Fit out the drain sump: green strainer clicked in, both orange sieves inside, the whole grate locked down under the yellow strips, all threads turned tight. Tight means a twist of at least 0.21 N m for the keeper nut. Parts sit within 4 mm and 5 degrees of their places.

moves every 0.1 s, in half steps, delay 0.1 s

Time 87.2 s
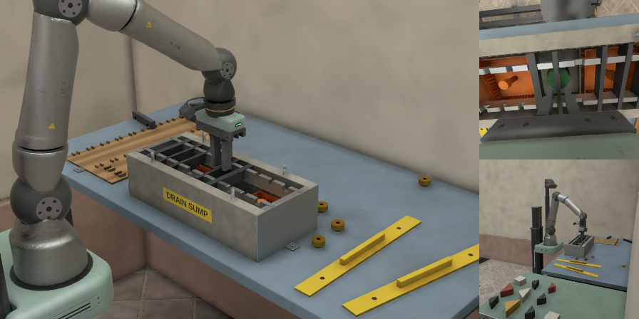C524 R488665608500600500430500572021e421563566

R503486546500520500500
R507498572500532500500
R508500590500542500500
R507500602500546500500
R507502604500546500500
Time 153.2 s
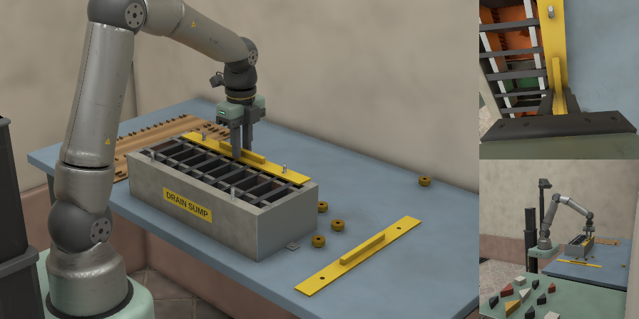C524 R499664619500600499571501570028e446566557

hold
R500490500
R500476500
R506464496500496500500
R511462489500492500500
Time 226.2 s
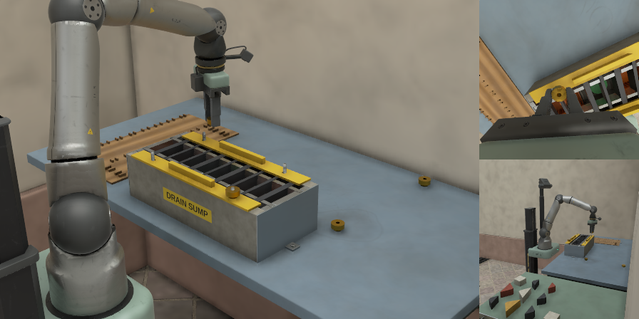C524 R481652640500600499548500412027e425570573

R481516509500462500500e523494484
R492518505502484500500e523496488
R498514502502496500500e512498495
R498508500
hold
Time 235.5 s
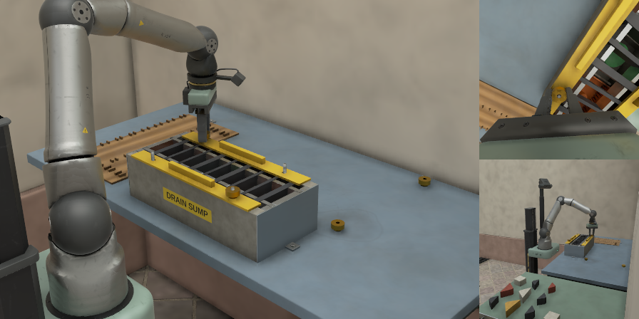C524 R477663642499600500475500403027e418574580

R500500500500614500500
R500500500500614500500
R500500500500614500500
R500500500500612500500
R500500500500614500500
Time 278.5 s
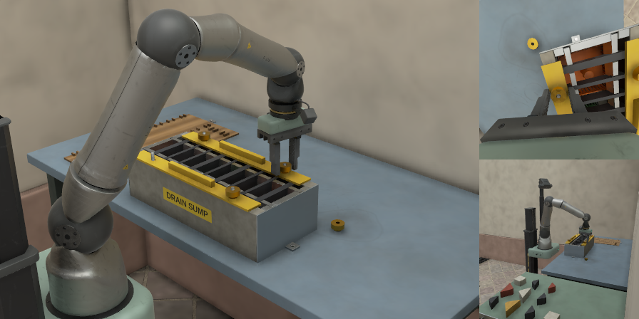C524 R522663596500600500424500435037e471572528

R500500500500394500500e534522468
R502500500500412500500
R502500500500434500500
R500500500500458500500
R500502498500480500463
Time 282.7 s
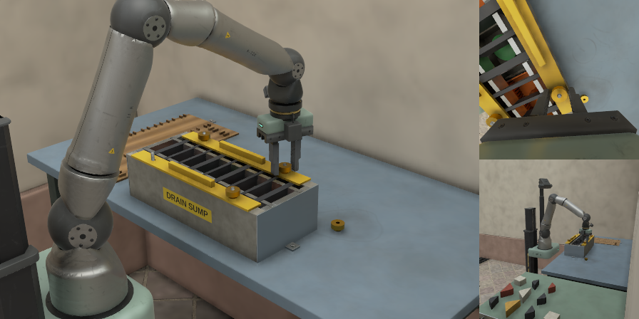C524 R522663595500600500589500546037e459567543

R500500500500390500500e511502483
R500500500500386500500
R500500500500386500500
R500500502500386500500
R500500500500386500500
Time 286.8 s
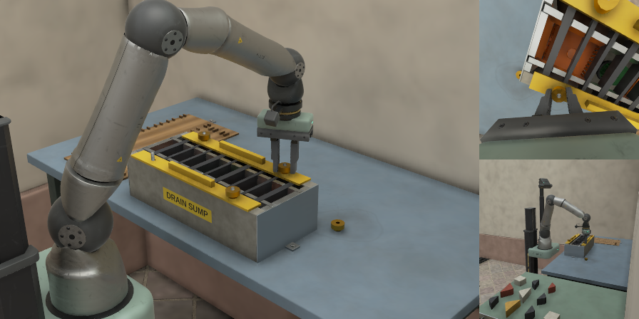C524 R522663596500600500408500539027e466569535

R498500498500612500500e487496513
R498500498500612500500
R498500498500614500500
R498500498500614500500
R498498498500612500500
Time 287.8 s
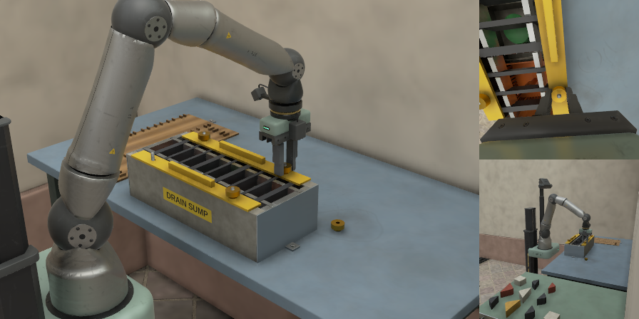C524 R522663596500600500577500564027e459567543

R500498500502526500500
hold
hold
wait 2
R500498498498504500514
hold
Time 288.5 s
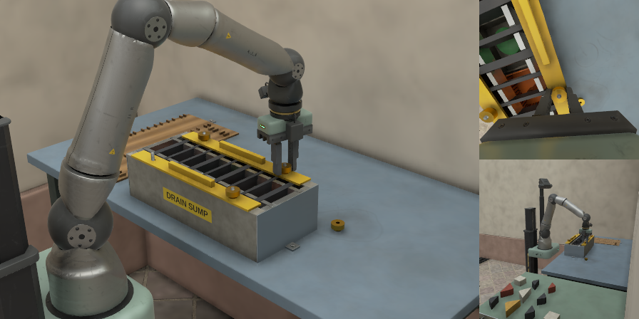C524 R522663596500600500585500552028e459567543

R500500500500502500500
hold
R500494500
R500480500
R502470500500498500500
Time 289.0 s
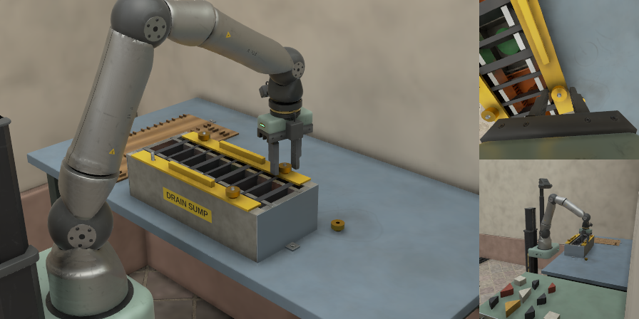C524 R522662595500600500586500551042e459567543

R504464498500492500500
R517470491500476500506
R537484484500452500500
R555498476500432500500
R562506472500420500500
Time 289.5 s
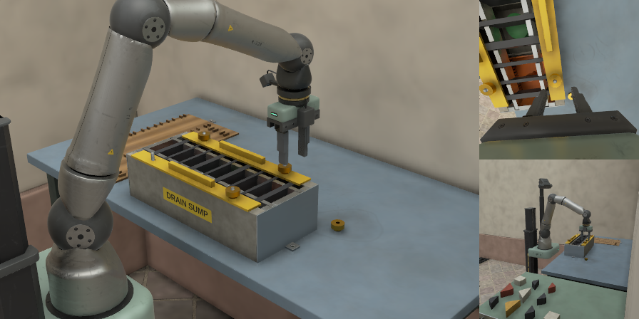C524 R528655593500600500569500572048e459567542

R566520470500414500500
R566542470500412500500
R562562472500418500500e569534480
R554576474500428500500
R541582481500446498500
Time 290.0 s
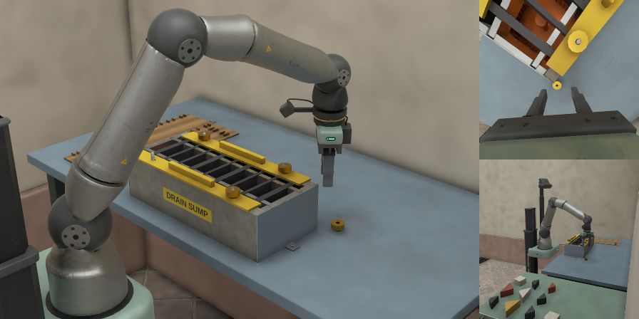C524 R546666585500600500498500600048e474573538

R525578488500466498500
R512560493500482500500
R506536498
R500514500
R500504500
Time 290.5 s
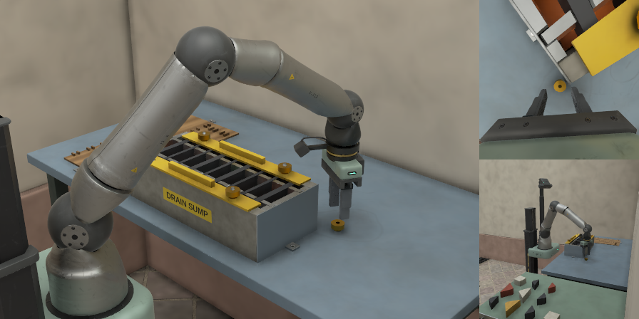C524 R551682583500600500475500597048e485581536

R500500500
hold
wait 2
R500508500500498500500
R500516502
R500530502
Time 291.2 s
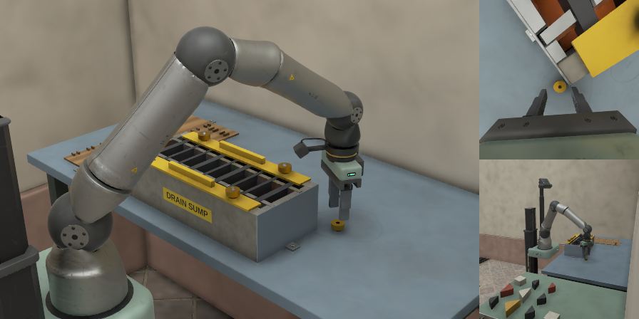C524 R551682583500600500475500597048e485581536

R498540500
R500538500
R500528500
R500514500
R500504500500500498460
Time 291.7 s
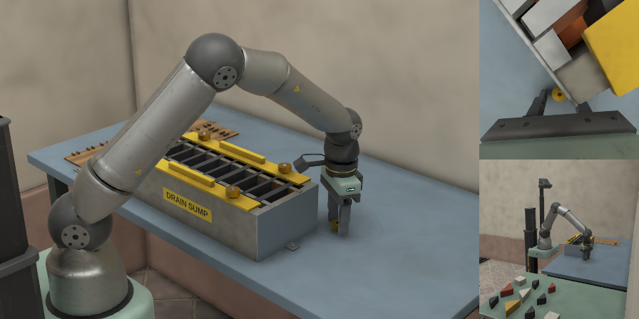C524 R551691583500600500475500597048e489584538

R500500500500500500460
R500500500500500500469
hold
R500498498
R500488500
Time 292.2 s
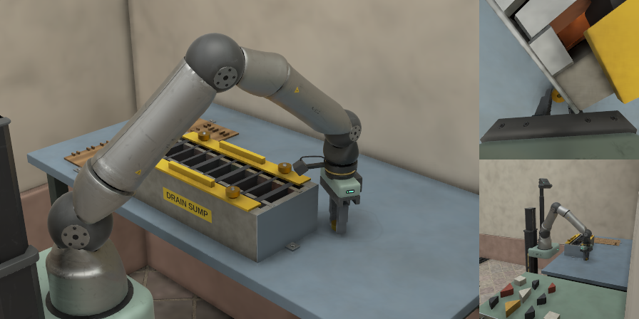C524 R550692583500600500475500597027e489584538

R500470500e492492493
R500438500e479482489
R500410500500498500500e467474490
R494398502500494500500e461470492
R484396505500486500500e457470493
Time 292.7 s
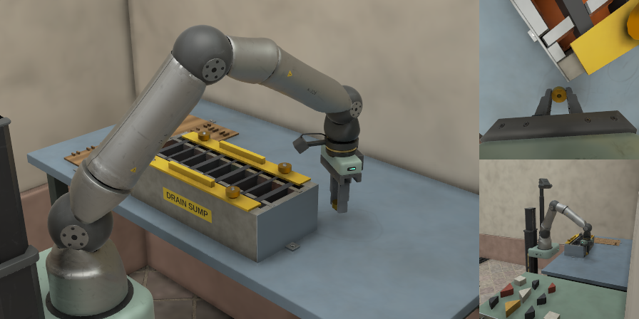C524 R550676583500600500473500596027e484580536

R465402510500464500500e451468491
R445414518500442502500
R427434523498424502500
R415454525498414500500
R408474528500408500500
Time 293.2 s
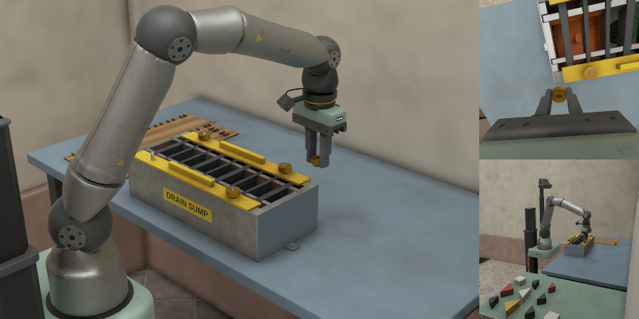C524 R536654587500600500430500572027e470571533

R408490528500406502500
R408500530500404502500
R408500530500402500500e448482497
R408500528500404500500
R409500526500404502500
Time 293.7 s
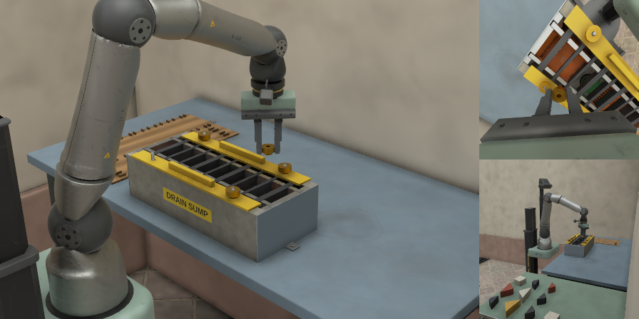C524 R511651595500600500401500489027e453564533

R408500528500404502500
R408498528500404500500
R408498530500404500500
R408500530500404502500
R408500528500402502500
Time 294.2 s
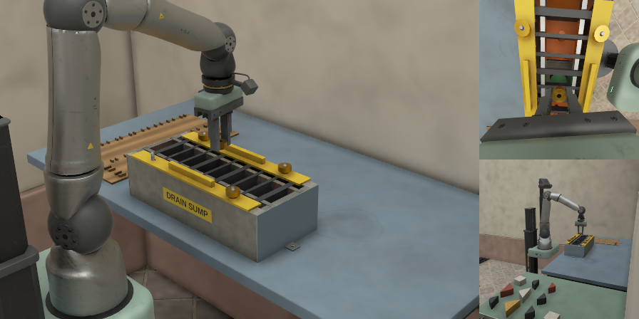C524 R485651603500600500448500415027e433561538

R408500528500404500500
R408500528500404500500e438504504
R410500528500404502500e454504495
R414498528500408502500e467502490
R421500523500416500500
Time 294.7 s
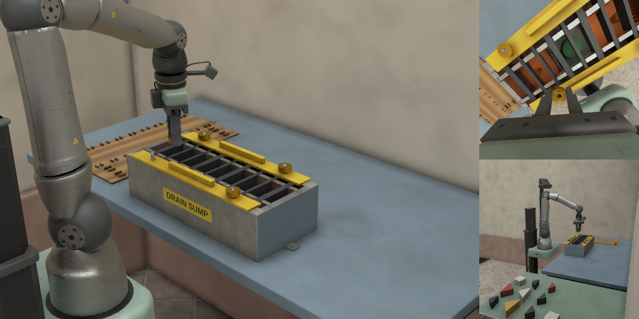C524 R460651611500600499536499407027e414562541

R443508518500440500500
R465516510500464502500
R486518505500482502500
R496514502
R500508500
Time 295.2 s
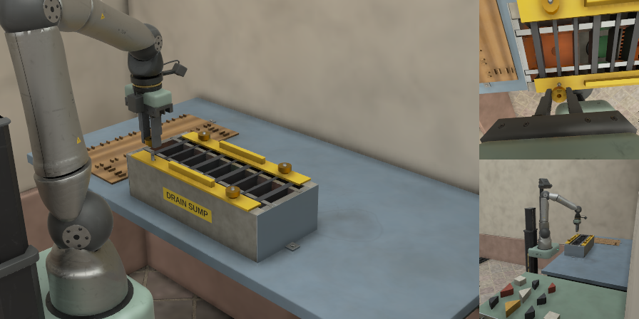C524 R449655614500600499571499429027e414561539

R500504500
hold
hold
R500506500
R500512500
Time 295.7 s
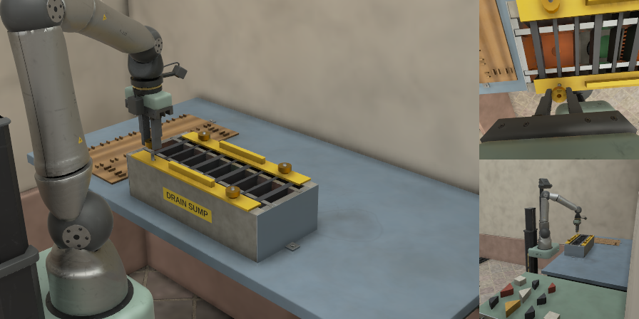C524 R449656615500600499570500429027e415561539

R500512498
R500510498
R502506500
R506502504
R504502506
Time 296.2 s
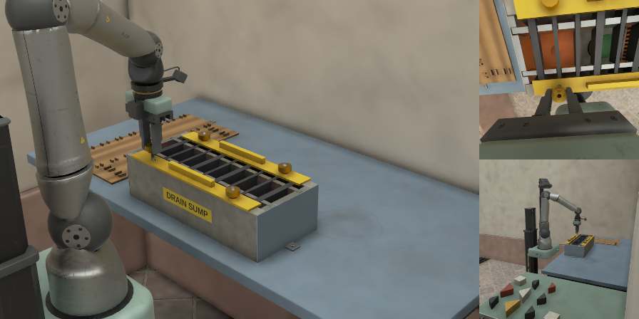C524 R449658614500600499570500429027e417561539

R498502504
R496502502
R496502498
R498506498
R502514500
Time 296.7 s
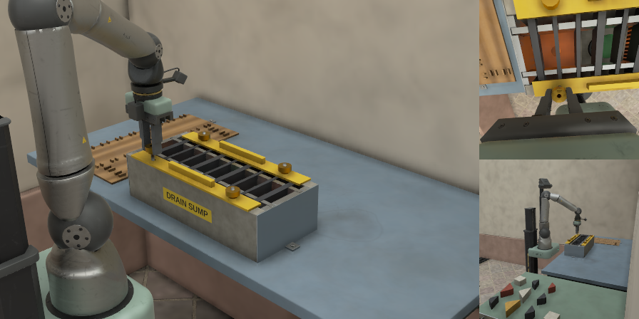C524 R449659615500600499570499429027e418561539

R502518502
R500516500
R500510500
hold
hold
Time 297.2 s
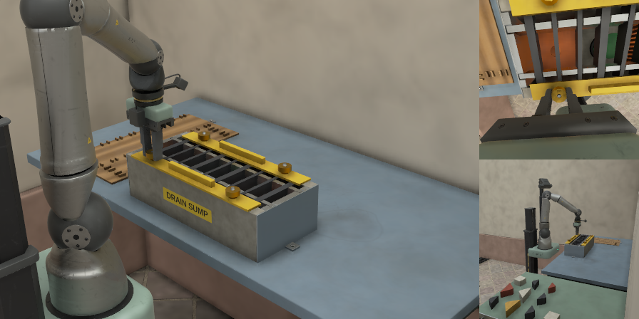C524 R449662615500600499570500429027e423561540

R500502500500516500500
R500502500500538500500
R500502500500568500500e494500504
R502502500500596500500e488502507
R502502500500608500500
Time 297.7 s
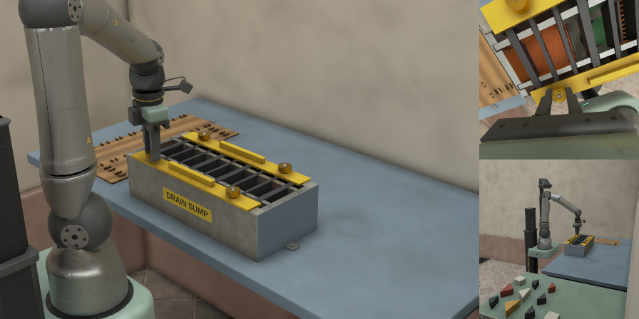C524 R449662615500600499539500408027e422561540

R502502500500612500500e465504512
R502502498500612500500
R502502498500612500500e428514527
R502502498500612500500e428518529
R500502498500612500500e463510514
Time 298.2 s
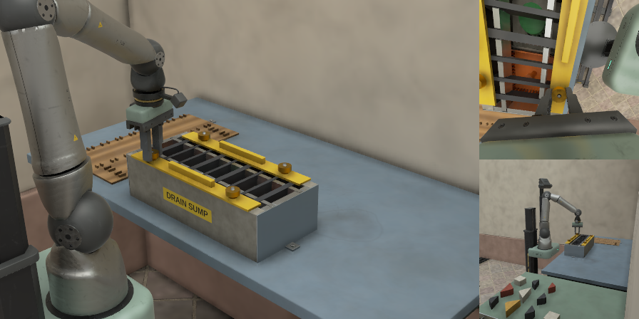C524 R449662615499600500440500420027e410562544

R500502498498612500500e490502503
R500502498498612500500e496500500
R500502498500612500500e496500498
R500502498500612500500e504498496
R500502498498610500500e504498496
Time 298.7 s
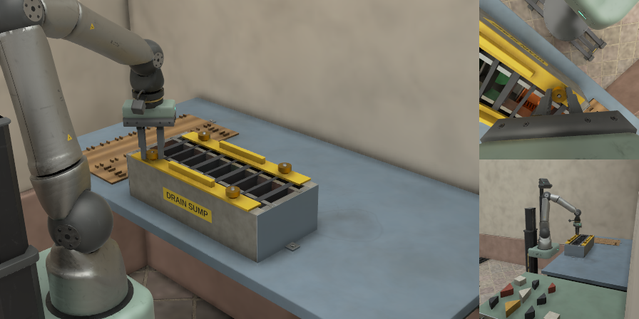C524 R449662615500600501401500513027e405564545

R498502498500610500500e500500498
R498502498500612500500e498500500
R498502498500612502500e500500500
R498502498500610502500e504500498
R498500498500610502500e506498498
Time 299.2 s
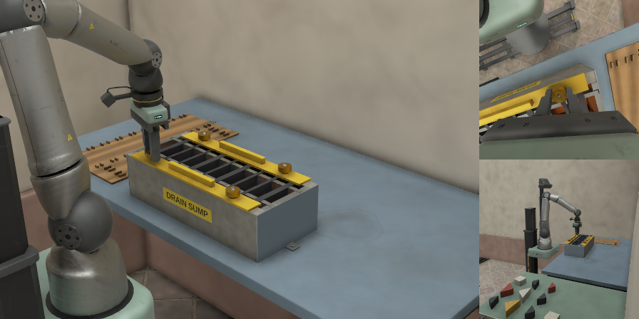C524 R449662615501600501462499593027e405564545

R498500498500610502500e506498500
R498500500500610502500e502500502
R498500500500608502500e498502502
R498500500500602500500e496502502
R498500500500584500500e496500502
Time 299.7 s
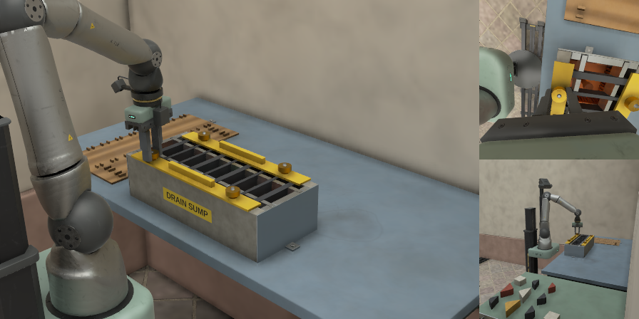C524 R449662615501600500560500580027e405564546

R498500500500564500500e504498500
R498500500500540500500
R498500500502520500510
hold
hold
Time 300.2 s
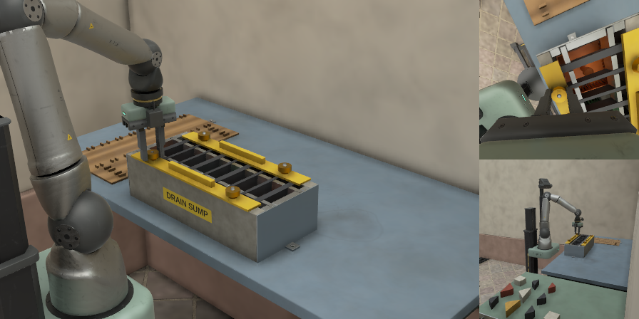C524 R449662615501600500588499548037e405564546

hold
R500500500500496500500
R500500500500482500500
R500500500500462500500
R502500500500430500500
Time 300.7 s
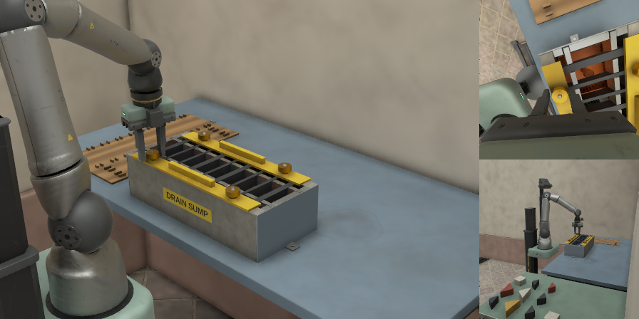C524 R449662615501600500583499556037e405564546

R502500500500402500500
R502500500500388500500
R500500500498386500500
R500502498498386500500
R500500500500388500500
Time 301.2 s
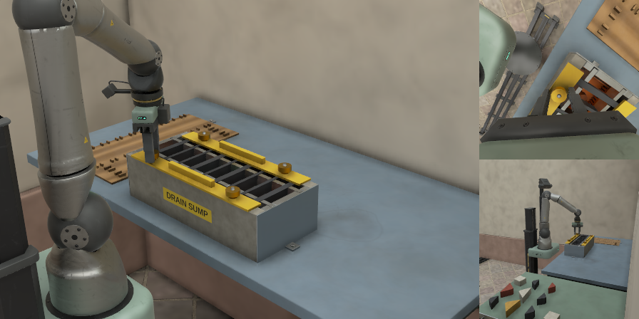C524 R449662615501600500501500600037e420561540

R498500500500386500500
R500500500500386500500
R500500500500386500500
R500500500500386500500
R500500500500386500500
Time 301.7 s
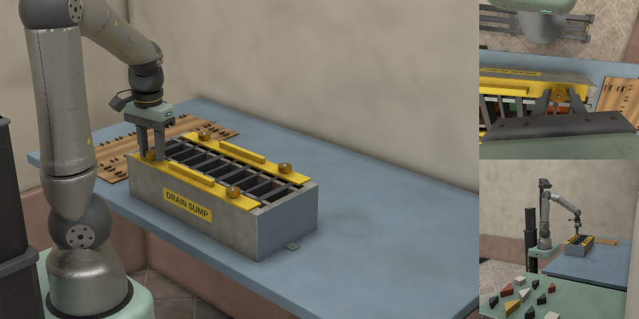C524 R449663615500600501412499548037e423561539

R500500500500386500500
R500500500500386500500
R500500500500386500500
R500500498500386500500
R500500498500386500500
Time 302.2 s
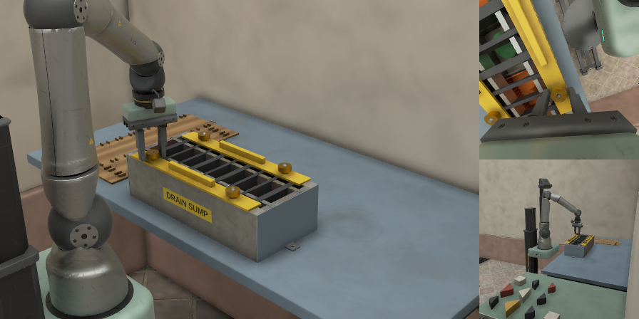C524 R449663615499600500416499445037e425561539

R500500500500386500500
R500500500500386500500
R500500500500388500500
R500500500502394500500
R500500500502412500500
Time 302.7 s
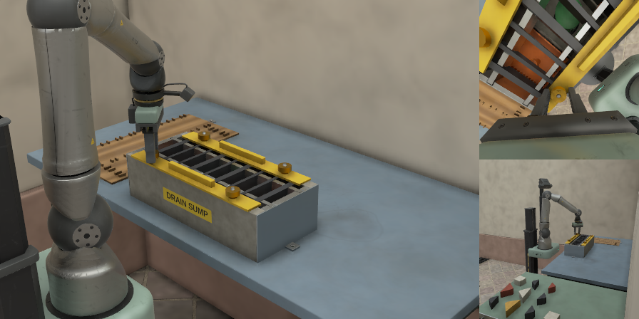C524 R449663614499600499508499400037e426561539

R500498500500432498500
R500500500500458500500
R500500500500480500463
hold
hold
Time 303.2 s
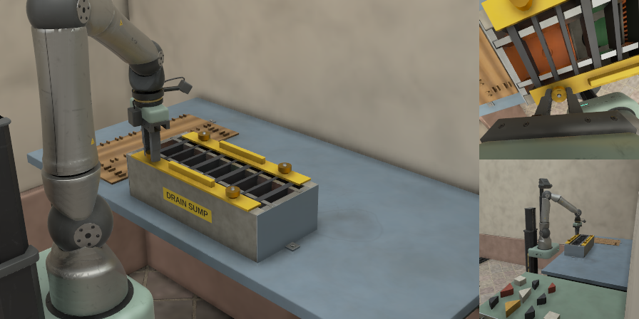C524 R449663614500600499551500414027e426561539

R500500500500500500500
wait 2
R500500500500518500500
R500500500500540500500
R500500500500572500500
R500500500500600500500
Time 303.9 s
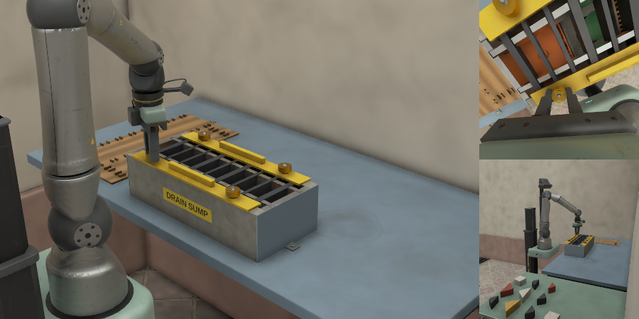C524 R449663614499600499532500405027e426561539

R500500500500612500500
R500500500500614500500
R500500500500612500500
R500500498500614500500e490500501
R500500498500614500500
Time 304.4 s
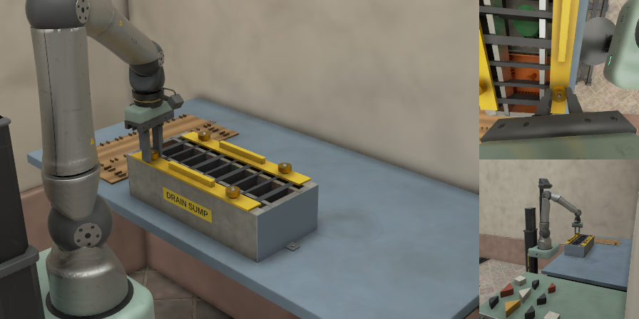C524 R449663615499600500433500426027e426561539

R500500498500614500500
R500500498500614500500
R500500498500614500500
R500500498500614500500e488500503
R500500498500614500500
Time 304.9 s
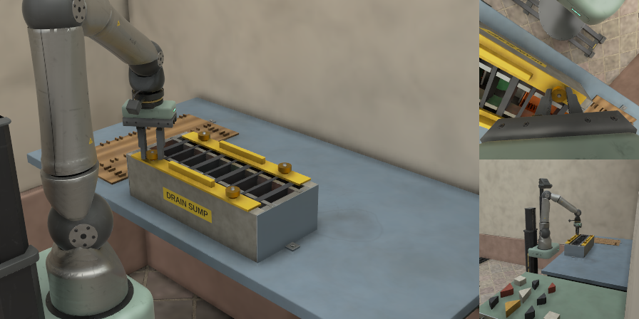C524 R449663615500600501403500524027e424561539

R500500498500616500500
R498500498500614500500
R498500498500614500500
R498500498500614500500e486502503
R498500498500614500500
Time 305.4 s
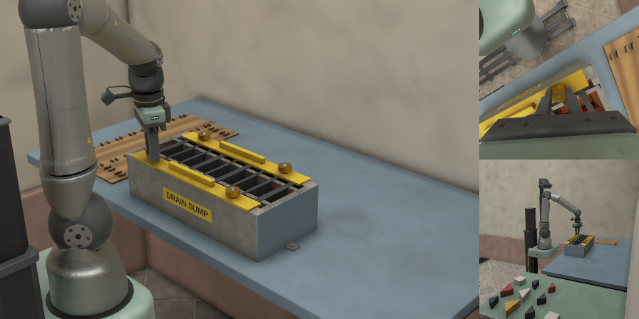C524 R449663615501600501476500597027e422561539

R498500498500614500500
R498500500500612500500e477502510
R498500500500606500500
R498500500500590500500
R498500500500568500500
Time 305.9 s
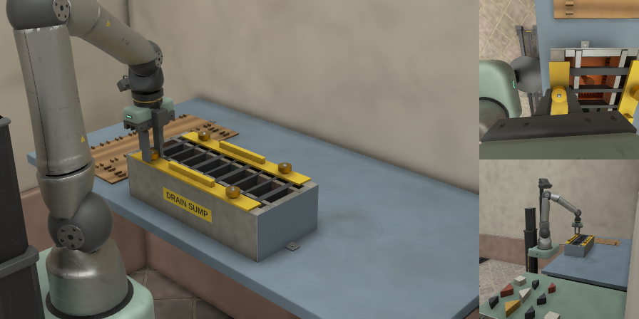C524 R449663614501600499571500570027e417561541

R498500500500542500500
R498500500500520500510
hold
R500500500500502500500
hold
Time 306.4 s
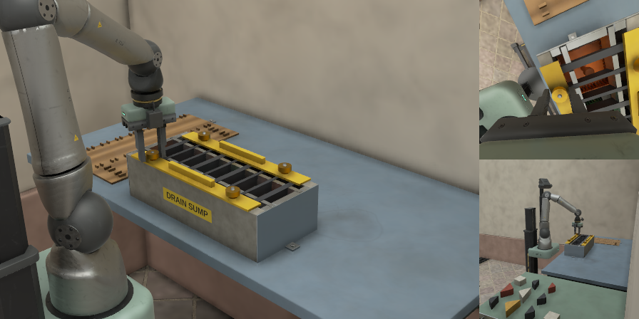C524 R449663614501600499588500548037e411562544

R502500500500496500500
R500500500500480500500
R500500500500462500500
R500500500500430500500
R500500500500402500500
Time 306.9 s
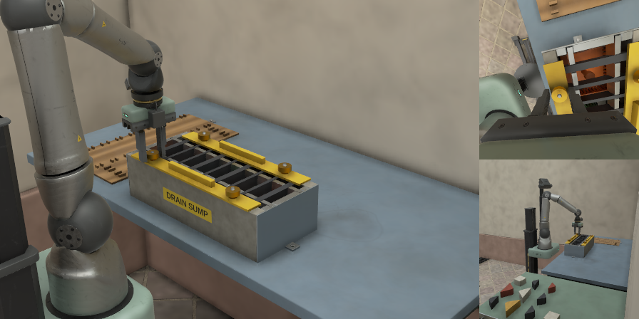C524 R449663614501600499576500565037e414562543

R500500500500390500500
R498500500500386500500
R500500500500386500500
R500500500500386500500
R500500500500386500500
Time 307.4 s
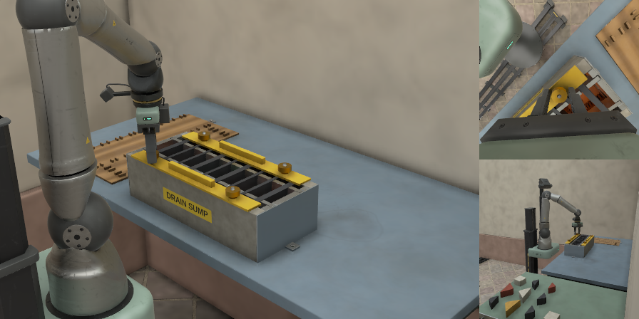C524 R449663615501600501481500598037e421561539

R500500500500386500500
R500500500500386500500
R500500500500386500500
R500500500500386500500
R500500500500386500500
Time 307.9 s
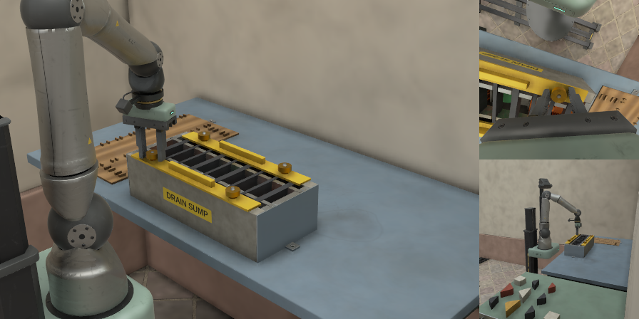C524 R449663615500600501404499529037e423561539

R500500500500386500500
R500500500500384500500
R500500500500384500500
R500500498500386500500
R500500498500386498500
